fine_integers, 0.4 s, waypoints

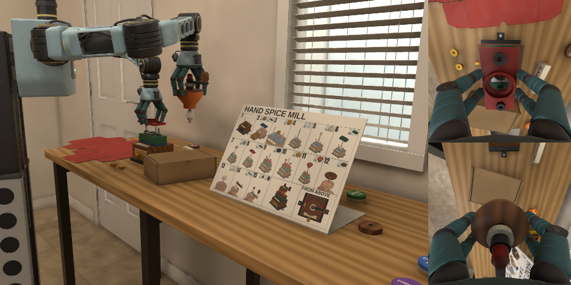R 491 -157 301, 0 0 -100, 92 39 0, 76, tips 19 -45 131, 19 47 131, -19 47 131, -19 -45 131. L 402 99 166, -1 0 -100, 92 39 -1, 50, tips 19 33 131, 19 -33 131, -19 -33 131, -19 33 131. Base. Camera 148 -1403 406, 32 92 -21, 95 -33 1
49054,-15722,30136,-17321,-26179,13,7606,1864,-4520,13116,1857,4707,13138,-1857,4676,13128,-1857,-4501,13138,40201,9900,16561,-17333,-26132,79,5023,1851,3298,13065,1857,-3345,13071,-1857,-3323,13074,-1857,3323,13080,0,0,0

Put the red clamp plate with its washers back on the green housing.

48993,-15722,30287,-17325,-26189,1,6143,1774,-1671,12805,2457,407,12238,-1257,476,12228,-1357,-502,12238,40360,10012,16157,-17345,-26171,12,3552,1851,1854,12786,1857,-992,12491,-1857,-971,12493,-1857,989,12503,4,-12,0
